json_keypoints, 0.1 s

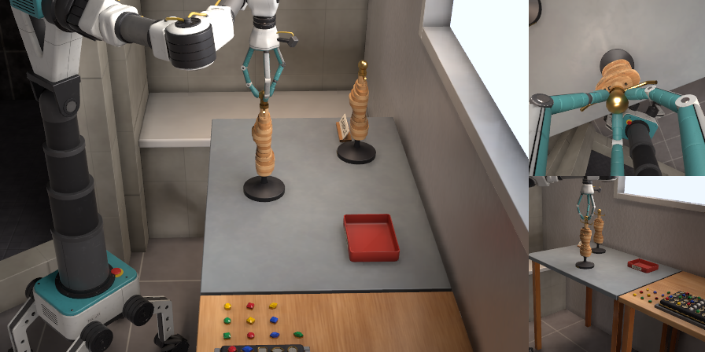R 356 -484 317, 0 0 -100, -99 16 0, 24, tips 0 -18 198, 17 9 199, -16 10 199. Base. Camera -1046 -1783 1285, 62 57 -54, 68 -73 0
{"arm": {"points": [356.5, -484.6, 437.5, 378.3, -487.8, 317.4, 334.6, -480.7, 317.5], "thumb": [0.0, -18.0, 198.5], "index": [16.7, 8.8, 199.2], "middle": [-15.9, 10.1, 199.4]}, "base": [0.0, 0.0, 0.000]}

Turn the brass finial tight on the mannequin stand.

{"arm": {"points": [356.1, -484.7, 438.0, 367.5, -493.8, 317.9, 344.7, -474.8, 318.0], "thumb": [0.0, -5.0, 194.2], "index": [-2.5, -0.4, 191.7], "middle": [2.4, -1.8, 191.8]}, "base": [0.1, 0.1, 0.000]}
